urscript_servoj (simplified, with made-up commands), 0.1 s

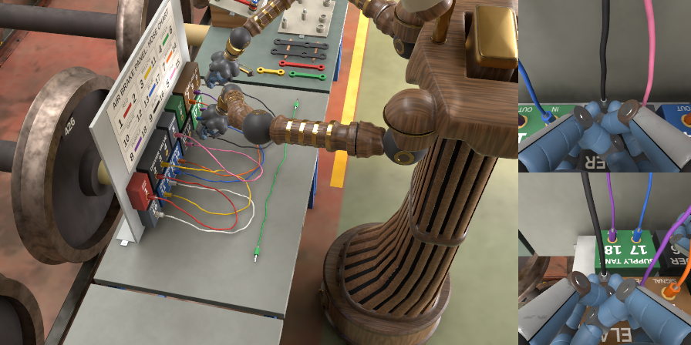R joints 47 99 -114 95 72 -48 14, 846 -309 204, 46 0 -89, 63 71 33, 0, tips 0 28 135, -29 2 100, 4 16 175, -17 -4 175. L joints -2 84 -116 64 65 -56 37, 845 -136 70, 45 1 -89, -63 71 -32, 0, tips 0 -28 135, -30 -2 100, 4 -16 174, -15 4 174. Torso joints 440. Base. Camera 221 1337 1705, 17 -62 -77, -98 -22 -4
right: servoj([0.8267, 1.7341, -1.9842, 1.6631, 1.2584, -0.8413, 0.2390])
right: rq_move(255)
right: set_thumb([0.000, 0.028, 0.135])
right: set_index([-0.029, 0.002, 0.100])
right: set_middle([0.004, 0.016, 0.175])
right: set_ring([-0.017, -0.004, 0.175])
left: servoj([-0.0313, 1.4652, -2.0233, 1.1234, 1.1431, -0.9856, 0.6382])
left: rq_move(255)
left: set_thumb([0.000, -0.028, 0.135])
left: set_index([-0.030, -0.002, 0.100])
left: set_middle([0.004, -0.016, 0.174])
left: set_ring([-0.015, 0.004, 0.174])
set_torso([0.440])
set_base([0.000, 0.000, 0.0000])

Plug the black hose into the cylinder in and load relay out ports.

right: servoj([0.8290, 1.7301, -1.9851, 1.6659, 1.2335, -0.8320, 0.2547])
right: set_thumb([0.000, 0.034, 0.121])
right: set_index([-0.025, 0.000, 0.114])
right: set_middle([-0.004, 0.004, 0.167])
right: set_ring([-0.004, 0.003, 0.168])
left: servoj([-0.0296, 1.4642, -2.0254, 1.1222, 1.1348, -0.9783, 0.6334])
left: set_thumb([0.000, -0.035, 0.122])
left: set_index([-0.025, 0.000, 0.113])
left: set_middle([-0.004, -0.005, 0.168])
left: set_ring([-0.004, -0.003, 0.168])
